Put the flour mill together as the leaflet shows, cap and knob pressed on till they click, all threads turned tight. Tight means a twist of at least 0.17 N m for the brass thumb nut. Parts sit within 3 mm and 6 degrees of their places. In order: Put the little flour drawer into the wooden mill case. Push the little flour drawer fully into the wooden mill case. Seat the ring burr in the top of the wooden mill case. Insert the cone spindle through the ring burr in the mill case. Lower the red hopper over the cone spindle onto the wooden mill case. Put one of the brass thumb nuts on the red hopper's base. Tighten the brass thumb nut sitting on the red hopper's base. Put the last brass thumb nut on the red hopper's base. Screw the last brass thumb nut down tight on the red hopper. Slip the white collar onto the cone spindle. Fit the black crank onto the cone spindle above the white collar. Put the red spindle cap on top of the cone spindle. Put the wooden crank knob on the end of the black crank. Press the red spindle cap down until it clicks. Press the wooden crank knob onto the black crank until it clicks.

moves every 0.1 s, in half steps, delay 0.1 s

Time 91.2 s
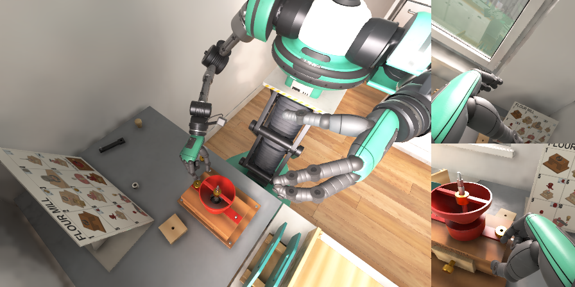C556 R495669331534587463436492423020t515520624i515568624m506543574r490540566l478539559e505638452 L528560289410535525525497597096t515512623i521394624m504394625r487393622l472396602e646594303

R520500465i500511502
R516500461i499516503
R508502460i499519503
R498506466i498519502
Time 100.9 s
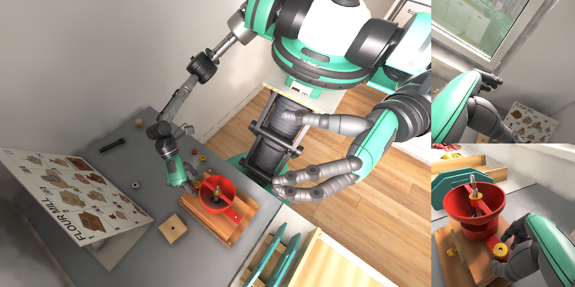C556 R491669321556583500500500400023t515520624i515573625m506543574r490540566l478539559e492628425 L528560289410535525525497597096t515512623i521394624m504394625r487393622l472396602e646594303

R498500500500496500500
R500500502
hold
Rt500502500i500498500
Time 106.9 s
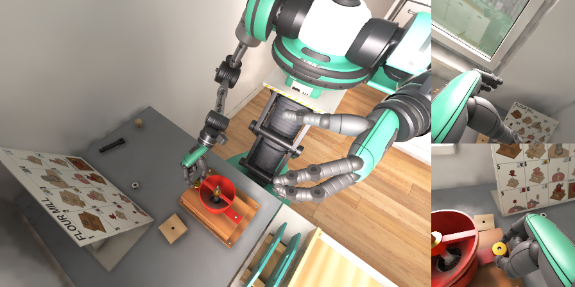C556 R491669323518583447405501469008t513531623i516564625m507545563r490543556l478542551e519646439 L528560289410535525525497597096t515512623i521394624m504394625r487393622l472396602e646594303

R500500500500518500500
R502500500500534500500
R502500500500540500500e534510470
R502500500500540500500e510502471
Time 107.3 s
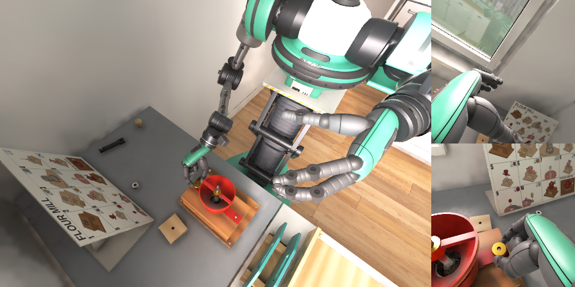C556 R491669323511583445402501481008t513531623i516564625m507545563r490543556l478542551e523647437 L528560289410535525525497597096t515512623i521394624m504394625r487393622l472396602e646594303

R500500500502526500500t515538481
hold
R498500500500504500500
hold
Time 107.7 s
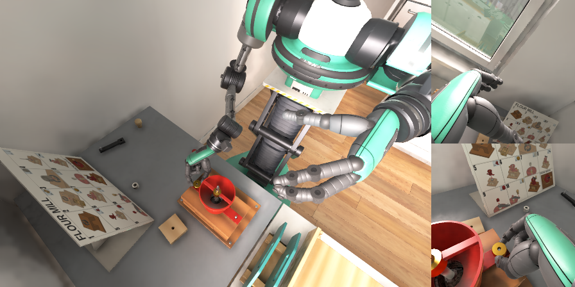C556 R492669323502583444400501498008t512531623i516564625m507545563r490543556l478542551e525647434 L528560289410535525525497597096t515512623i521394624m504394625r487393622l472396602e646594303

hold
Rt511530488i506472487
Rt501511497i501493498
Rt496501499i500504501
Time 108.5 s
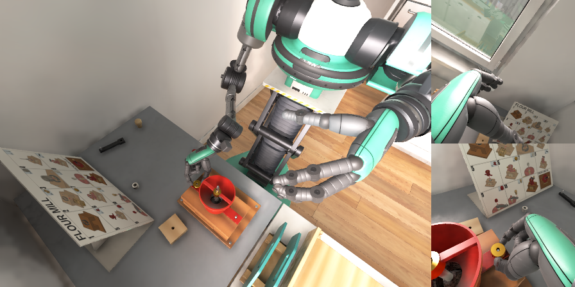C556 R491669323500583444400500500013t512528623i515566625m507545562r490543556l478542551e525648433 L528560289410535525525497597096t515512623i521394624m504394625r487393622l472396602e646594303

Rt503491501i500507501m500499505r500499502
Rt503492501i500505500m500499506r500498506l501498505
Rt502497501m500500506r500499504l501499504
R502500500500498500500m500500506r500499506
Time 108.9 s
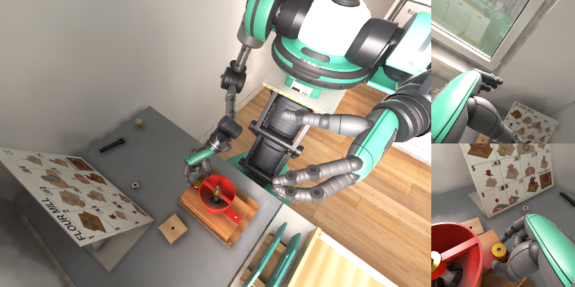C556 R491669323501583444400501500023t514520624i515573626m507544567r490542559l478540553e525647433 L528560289410535525525497597096t515512623i521394624m504394625r487393622l472396602e646594303

R500500500500488500500t500501500m500499505r500499505l500500502
R498500500500478500500t500501500r500499503
R496498500500468500500r500500502l500500502
R496498500500464500500l500500502e454484529
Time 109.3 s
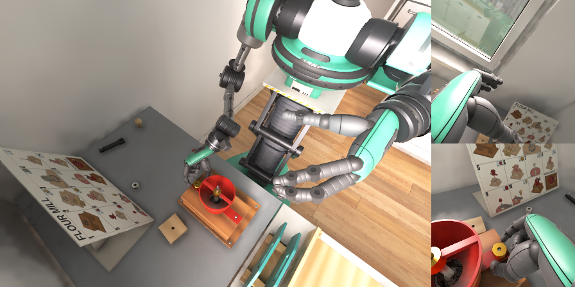C556 R491669322505583444400501491023t515520624i515573625m507543574r490540565l478540557e523647435 L528560289410535525525497597096t515512623i521394624m504394625r487393622l472396602e646594303

R496498500500462500500
R496498498500462500500
R496498498500462500500l501500501
R496500498500462500500
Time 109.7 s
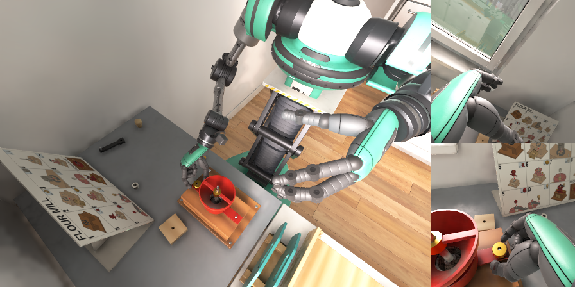C556 R491669322520583448406501465023t515520624i515573625m507543574r490540566l478540558e513643441 L528560289410535525525497597096t515512623i521394624m504394625r487393622l472396602e646594303

R498500500500462500500
R498498498500462500500
R498500498500462500500
R498498498500462500500
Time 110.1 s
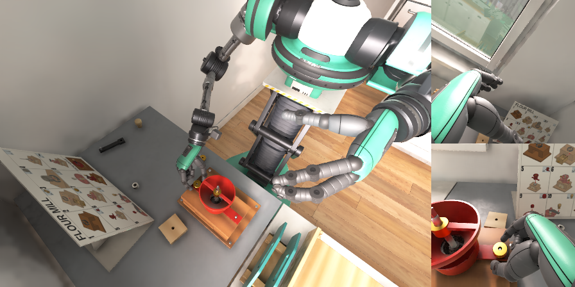C556 R491669322534583456420501440023t515520624i515573625m507543574r490540566l479540559e503638443 L528560289410535525525497597096t515512623i521394624m504394625r487393622l472396602e646594303

R498498498500462500500
R498498498500462500500
R498498496498462500500
R498498496498462500500
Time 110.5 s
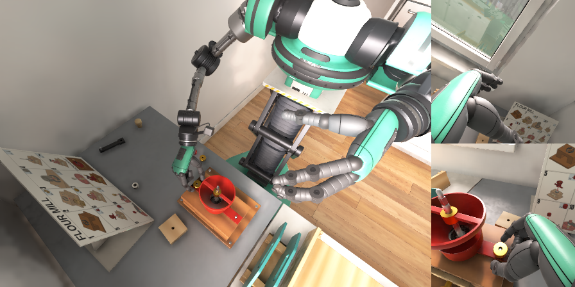C556 R491669322544584467440501420023t515520624i515573625m507543574r490540566l479540559e494631442 L528560289410535525525497597096t515512623i521394624m504394625r487393622l472396602e646594303

R498500498500462500500
R498498498500462500500
R500498496500462500500
R500498496500462500500
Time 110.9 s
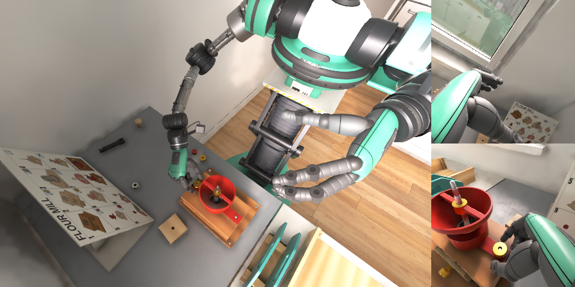C556 R491669322552583480464500407023t515520624i515573625m507543574r490540566l479540559e490627437 L528560289410535525525497597096t515512623i521394624m504394625r487393622l472396602e646594303

R500500496500462500500
R500500496500462502500
R500498496500466502500
R500498498500474500500
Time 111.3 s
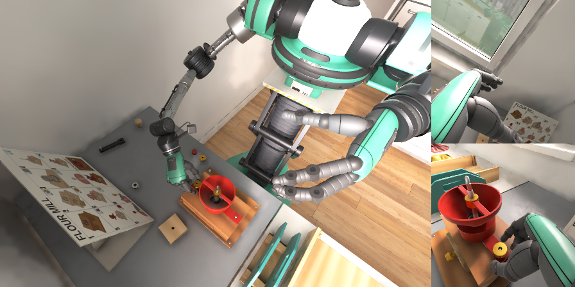C556 R491669322555583496492500400023t515520624i515573625m507543574r490540566l479540559e489625428 L528560289410535525525497597096t515512623i521394624m504394625r487393622l472396602e646594303

R500500500500486500500
hold
hold
hold
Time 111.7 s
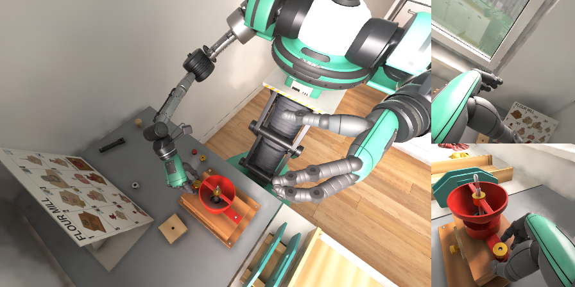C556 R491669322555583503504500400023t515520624i515573625m507543574r490540566l479540559e489624423 L528560289410535525525497597096t515512623i521394624m504394625r487393622l472396602e646594303

hold
hold
R498500498
hold
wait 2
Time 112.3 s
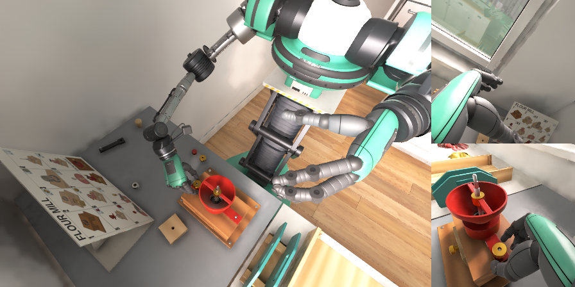C556 R490669322555583503504500400023t515520624i515573625m507543574r490540566l479540559e489624423 L528560289410535525525497597096t515512623i521394624m504394625r487393622l472396602e646594303

Rt500505500i500496500
hold
Rt500505500i500496500
Rt500504500i500496500
Rt500504500i500496500
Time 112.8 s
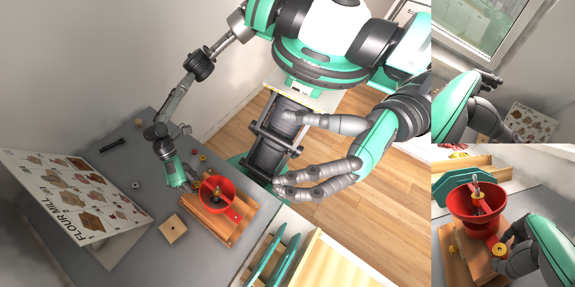C556 R490669322555583503504500400015t515526624i515569625m507543574r490540566l479540559e489624423 L528560289410535525525497597096t515512623i521394624m504394625r487393622l472396602e646594303

Rt500504500i500496500
Rt500499500i500496500
Rt500508498i500492498
Rt502524492i503477492m500500498r500500497l500500498
Rt504538483i506465483m500500497
R500498502500508500500t505540480i507463480m500500497r500500497l500500497
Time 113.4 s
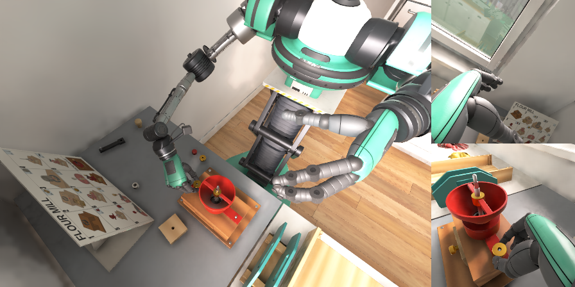C556 R490669322555583503504500400009t515529624i515564625m507543573r490540564l479540558e489624423 L528560289410535525525497597096t515512623i521394624m504394625r487393622l472396602e646594303

R500498504500524500500t506541480i508462479m500500497r500500497
R500498504500536500500m500500497r500500497l501501498
R500500504498540500500t508539481i507461479m500500497r500500497l501501498
R500500504498532500500m500500497r500500497l500501498
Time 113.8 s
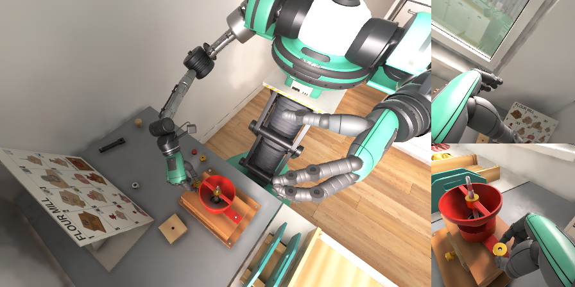C556 R490668322554584493485501401008t512531623i515564625m507543569r490540561l479540555e489625429 L528560289410535525525497597096t515512623i521394624m504394625r487393622l472396602e646594303

R506500500498516498500
Rm500500497r500501497l500500498
hold
Rt511538481m500501498l500501498
Rt506521493i504480493l500501500
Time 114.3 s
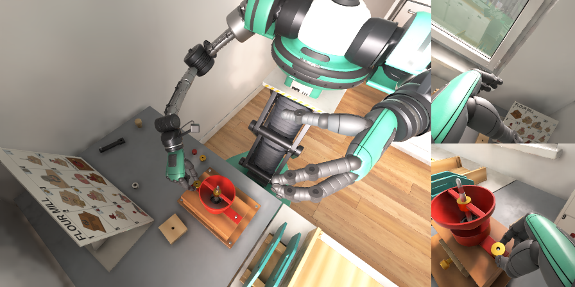C556 R490668322553583486474500403006t511532623i515563625m507544564r491541557l479541552e489626434 L527560289410535525525497597096t515512623i521394624m504394625r487393622l472396602e646594303

Rt500500499i500499500m500500501r500499501l500500501
Rt500499500i500501500
Rt500499500i499501500
Rt501500500i500501500
Rt501499500i500502500
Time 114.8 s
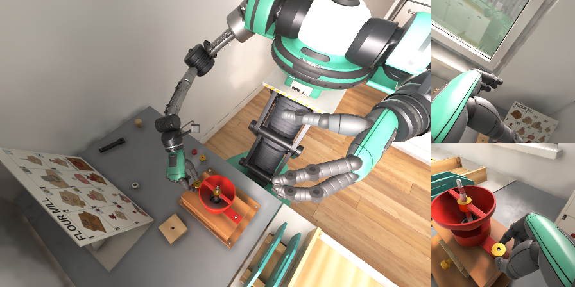C556 R490668322553583486474500403011t510529623i515566625m507544565r491540558l478541553e489626434 L528560289410535525525497597096t515512623i521394624m504394625r487393622l472396602e646594303

Rt503491500i500509500m500499503r500500503l500500502
Rt505490501m499500506r500500504l500500503
Ri499505500m499500506r500499503l501498505
Rt502498500m500501505r500500502
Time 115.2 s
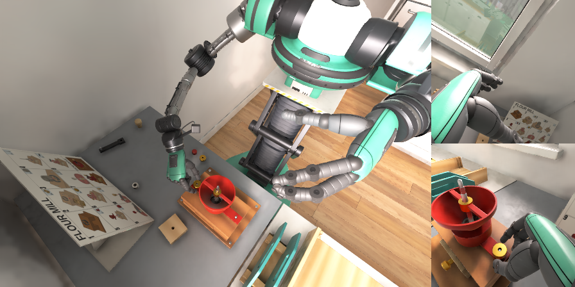C556 R490669322553583486475500403021t513522624i515573625m507543568r491540560l478541555e489626434 L528560289410535525525497597096t515512623i521394624m504394625r487393622l472396602e646594303

R500500502502494500500t500501500i500499500m500500503r500500502l501499503
R500500500502484500500m500500502l500500502
R500498496500476500500r499500502
R498500496500470500500r499500502
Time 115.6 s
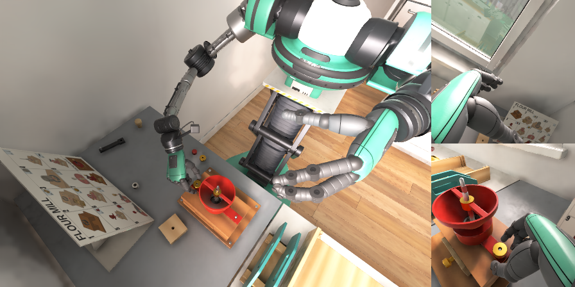C556 R491669322554583489480501402023t515520624i515574625m506543573r491540563l479539559e489626432 L528560289410535525525497597096t515512623i521394624m504394625r487393622l472396602e646594303

R500500496500470500500
R500498496500474500500r500500502
R500496498500482500500
hold
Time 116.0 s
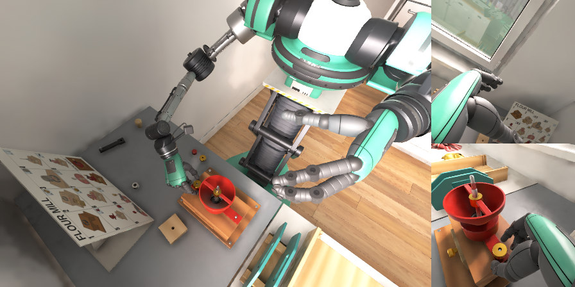C556 R491669321555583501501501400023t515520624i515573625m506543574r490540565l479539560e489624424 L528560289410535525525497597096t515512623i521394624m504394625r487393622l472396602e646594303

R500500502500498500500
hold
hold
Rt500504500i500495500
hold
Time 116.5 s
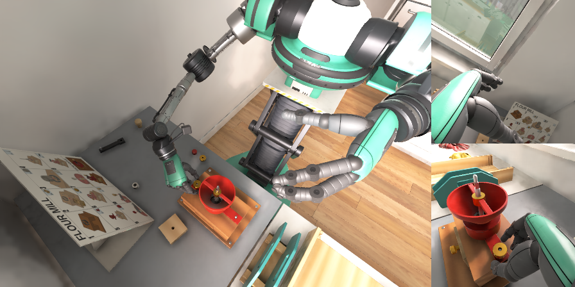C556 R491668322556583503505501400023t515520624i515573625m506543574r490540566l479539560e489624423 L528560289410535525525497597096t515512623i521394624m504394625r487393622l472396602e646594303

Rt500504500i500495500
Rt500504500i500495500
Rt500504500i500495500
Rt500504500i500495500
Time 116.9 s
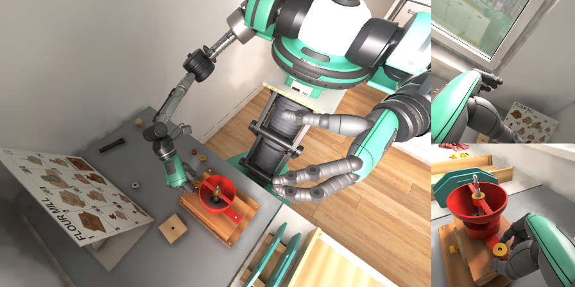C556 R491668322556583503504501400015t515525624i515568625m506543574r490540566l479539560e489624423 L528560289410535525525497597096t515512623i521394624m504394625r487393622l472396602e646594303

Rt500504500i500499500
Rt501506499i501492498
Rt502522493i504476491m500500498r500501498l500500498
Rt504535484i507463482m500500497r500500497
R500498500500508500500t505539480i507460478m500500497r500500497l501500497
R500498502500524500500t506539481m500500497r500500497
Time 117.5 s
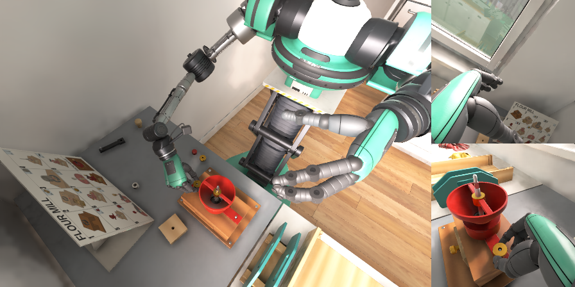C556 R491669322556583503504501400009t514530624i516564625m506543571r490540564l478539558e489624423 L528560289410535525525497597096t515512623i521394624m504394625r487393622l472396602e646594303

R498498504500536500500t507539481m500500497r500500497l501501498e495506552
R498498504500542500500i507460478m500500497r500500497l501501498
R498498504500532500500t510538481m500500497r500500497l500500498
R498500502498516500500m500500497l500500498
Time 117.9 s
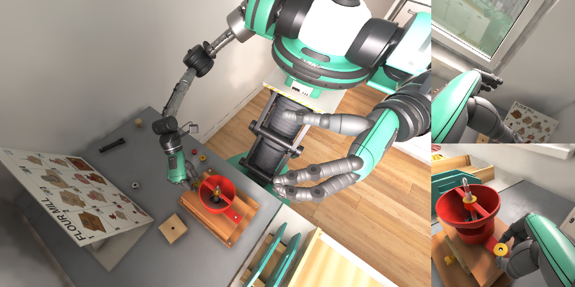C556 R491668322554583490480501402007t509531623i517565626m506543568r490540561l479540555e488625431 L528560289410535525525497597096t515512623i521394624m504394625r487393622l472396602e646594303

Rm500500497r500501497l500500498
R496500498
Rt514536482m500501498l500501498
Lm500501500
Rt515537482m500501499r500501499 Li498500500m500515500r500508501l500501501
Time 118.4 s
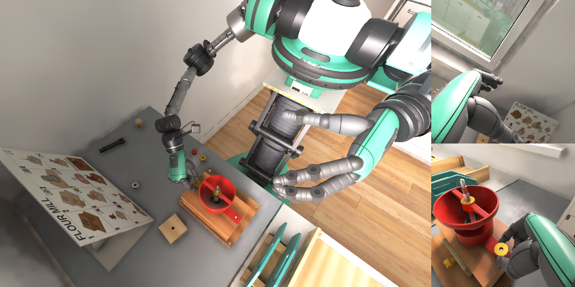C556 R491668322554583488476501403007t509532623i517565626m506544564r490541557l479540552e488626434 L528560289410535525525497597096t515512623i521394624m504394625r487393622l472396602e646594303

Li496500500m500547485r500538496l502520507
Li495500500m501554465r502562471l505552498
Rt514538481r499501499l500501499 Lm502540454r502552451l507562471
Li498500500m502516465r503525452l505539452
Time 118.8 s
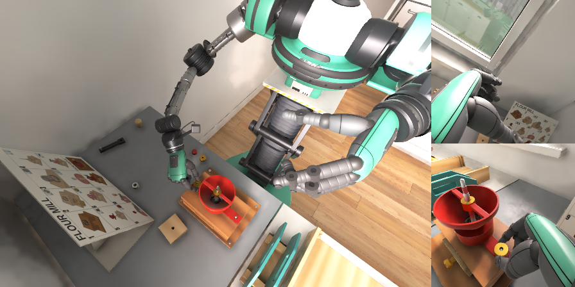C556 R491669322554583488476501403008t514532623i517564626m506545563r490541557l478541551e489626434 L528560289410535525525497597080t515512623i517394624m504440609r487435615l474422609e646594303

Ll502512463
R492496502500502500500t506537481r500501500 Ll500499483
hold
Rt503520493i503478492
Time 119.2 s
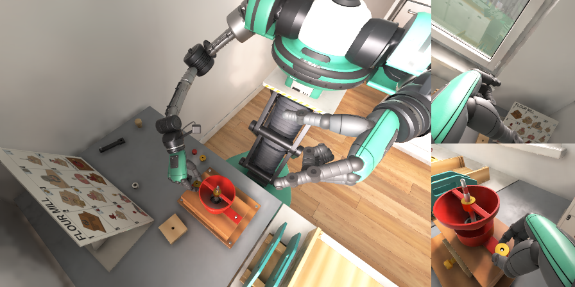C556 R492669322554583487476501403007t518532623i516563625m506545563r490542556l478542550e489626434 L528560289410535525525497597072t515512623i515395624m506456575r490460567l479461562e646594303

Rt501500500i500499500r500499500 Lr500499499
Rt500499500i499501500
Rt500499500i499501500
R496498500t500499499i500501499
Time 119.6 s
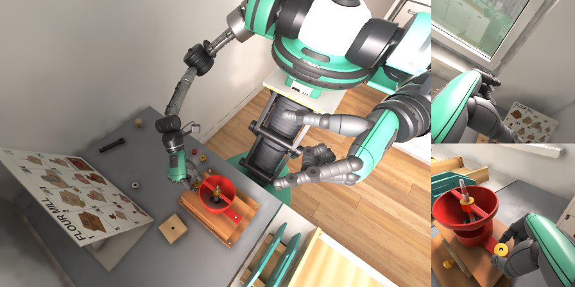C556 R491668322554583487475501403011t518529624i516566626m506545563r490542556l478542550e489626434 L528560289410535525525497597072t515512623i515394624m506456574r490460566l479461560e646594303

R498500500t500498499i501501499
Rt498491500i500507499m500499504r500500503l501498502
Rt497490501i499508500m500499507r500499503l501498505
Rt497494501i498505500m500499507r500499507l500499504
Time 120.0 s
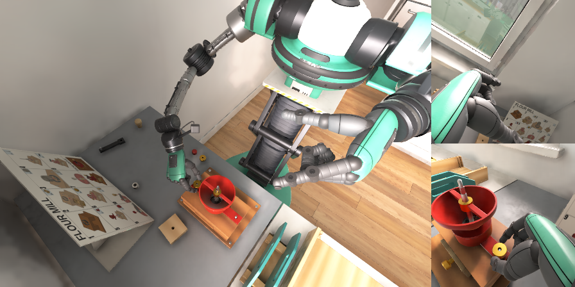C556 R490668322554583487475501403019t518523624i517571625m506544565r490542558l478541552e488626434 L527560289410535525525497597072t515512623i515394624m506456574r490460566l479461560e646594303

Rt498499500i499501500m500500506l500499506
R496492502t499501500m500500504r500500503
R490478503i500499500m500500503r500500502l501499503
R474466503500506498500r500500502
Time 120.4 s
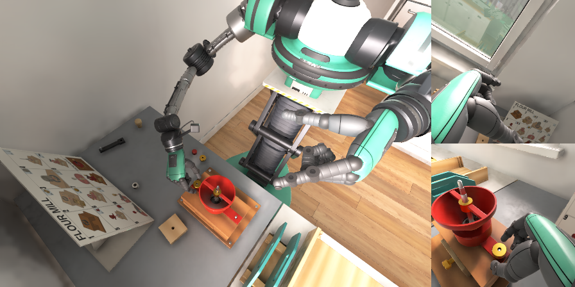C556 R490667322554583487475501403024t515520624i515574625m506543573r490541563l478539558e488625434 L528560289410535525525497597072t515512623i515394624m506456574r490460566l479461560e646594303

R454464505498516494500r500500502l500500501
R440474505496524492500r500500502l500500501
R434486504493530490500
R432494502493534488500
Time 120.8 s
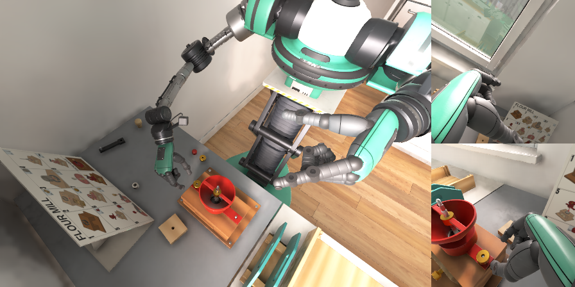C556 R480661322555580478463500407023t515520624i515573625m506543574r490540566l478539560e486623436 L528560289410535525525497597072t515512623i515394624m506456574r490460566l479461560e646594303

R434498500493536488500
R434500500493536490500
R434498500495536490500
R440496501495532490500
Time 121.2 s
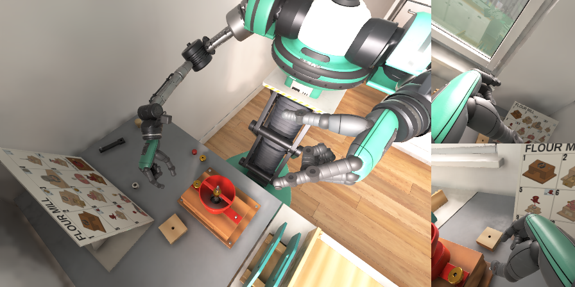C556 R465660321553575460440500420023t515520624i515573625m506543574r490540566l479539560e487624438 L528560289410535525525497597072t515512623i515394624m506456574r490460566l479461560e646594303

R454498501496524492500
R470500500496516494500
R486500499498508498500
R498500500
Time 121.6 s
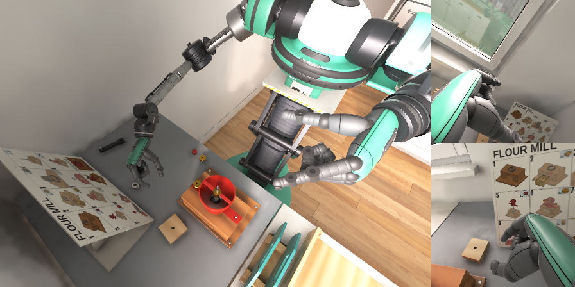C556 R456660321550570449428501431023t515520624i515573625m506543574r490540566l479539560e487624439 L528560289410535525525497597072t515512623i515394624m506456574r490460566l479461560e646594303

hold
hold
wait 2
R502498500
hold
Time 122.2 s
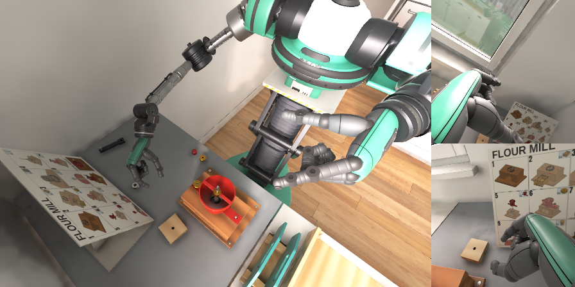C556 R456660321550571449428501431023t515520624i515573625m506543574r490540566l479539560e487624439 L528560289410535525525497597072t515512623i515394624m506456574r490460566l479461560e646594303

hold
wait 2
L494500506504502502500
L487502515512506507500
L479506527523508511500e494506500
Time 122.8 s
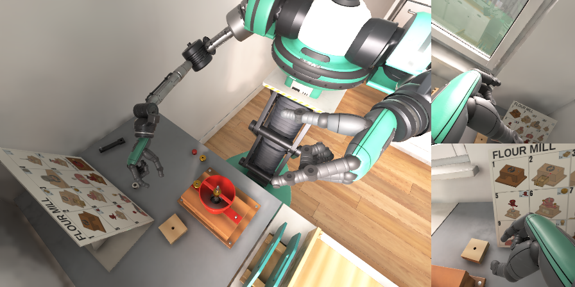C556 R456660321550571449428501431023t515520624i515573625m506543574r490540566l479539560e487624439 L527560290410533527526495596072t515512623i515394624m506456574r490460566l479461560e645594303

L472508536533510516500e494506500
L467506546545514520500e490512503
L461508554555518521500e484518503
L459506562565520524500e482518503
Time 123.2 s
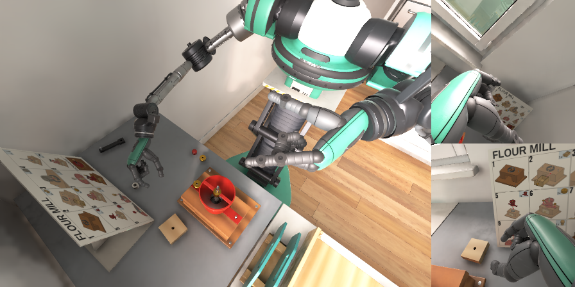C556 R456660321550571449428501431023t515520624i515573625m506543574r490540566l479539560e487624439 L520560299410512541537473589072t515512623i515394624m506456574r490460566l479461560e643596303

L460506564577522524500e480524505
L462500566589524523500e476526507
L464500564601524522500e476528509
L465500558613526520500e474530509
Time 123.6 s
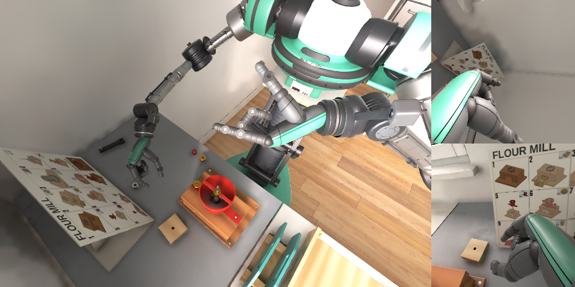C556 R456660321550571449428501431023t515520624i515573625m506543574r490540566l479539560e487624439 L512559313419467549558437553072t515512623i515394624m506456574r490460566l479461560e639601304

L469502548621526517500e473532512
L470508538629528513500e473536516
L472516528637530508500e471536518
L471526518645530506500
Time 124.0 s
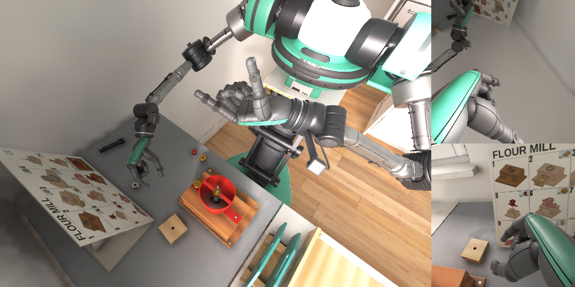C556 R456660321550571449428501431023t515520624i515573625m506543574r490540566l479539560e487624439 L505559321433426512569433474072t515512623i515394624m506456574r490460566l479461560e633608307

L468540510648530504500
L468556504650530502500e471538526
L468574504652528499500e473532526
L468588506652524501500e474534530
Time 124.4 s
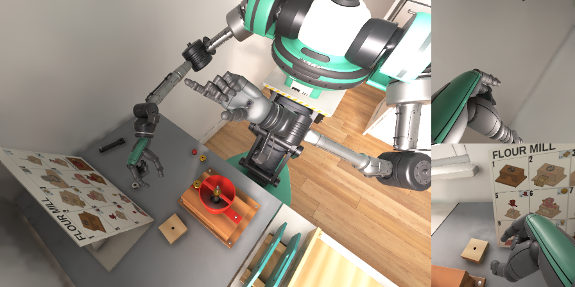C556 R456660321550571449428501431023t515520624i515573625m506543574r490540566l479539560e487624439 L498570320431447450557502418072t515512623i515394624m506456574r490460566l479461560e627617311

L470604510650518502500e472536532
L475616517648514500500e474534534
L479626527642506500500e476534535
L488628537636498500500e476530535
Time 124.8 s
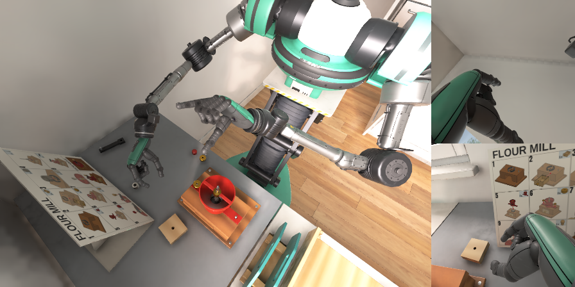C556 R456660321550571449428501431023t515520624i515573625m506543574r490540566l479539560e487624439 L491596322423515438547579461072t515512623i515394624m506456574r490460566l479461560e621624318

L496632544628492499500e478528535
L505628552618486497500e480526533
L513620557608478494500e480524533
L519612561596474493500e482522533
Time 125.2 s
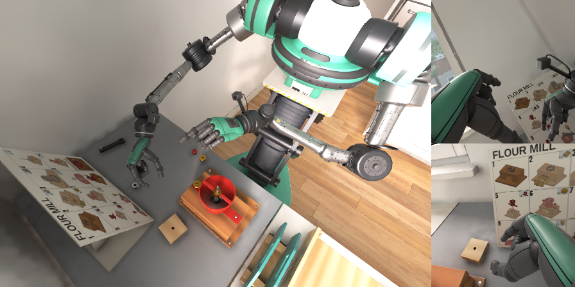C556 R456660321550571449428501431023t515520624i515573625m506543574r490540566l479539560e487624439 L491626333426560470546578543072t515512623i515394624m506456574r490460566l479461560e617630325

L526602563584472491500e484518531
L529592560574470490500e486516529
L533580558561470489500e487514527
L533566552551474487500e489510523
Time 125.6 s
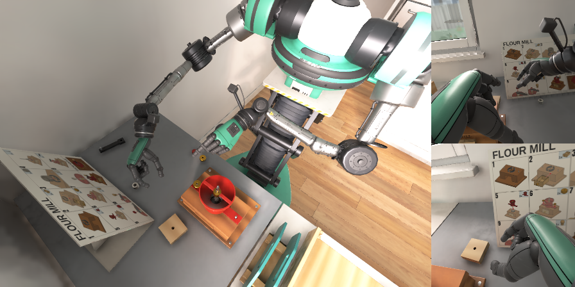C556 R456660321550571449428501431023t515520624i515573625m506543574r490540566l479539560e487624439 L496648348433574497534534588072t515512623i515394624m506456574r490460566l479461560e613635332

L531554544541476488500e491508519
L528544536532480490500e493508516
L524532529522484493500e495506512
L515520519516490493500e494504508
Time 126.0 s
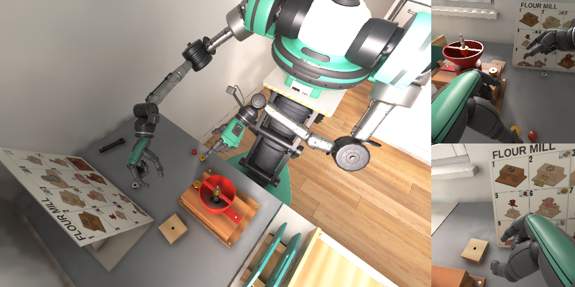C556 R456660321550570449428501431023t515520624i515573625m506543574r490540566l479539560e487624439 L503659357438578508520506598072t515512623i515394624m506456574r490460566l479461560e611637337

L509510512508494496500e496502506
hold
hold
L500500498
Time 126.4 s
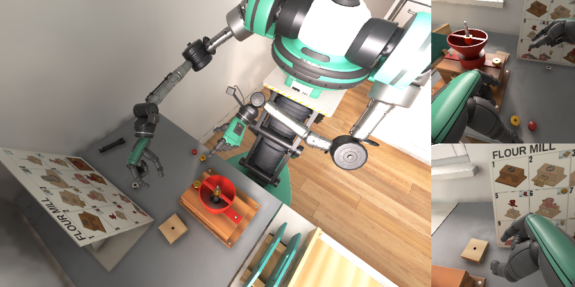C556 R456660321550571449428501431023t515520624i515573625m506543574r490540566l479539560e487624439 L504662360439579510516500599072t515512623i515394624m506456574r490460566l479461560e611637338

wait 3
L500498498
hold
hold
L500502500
L498514502t500494502i500505502
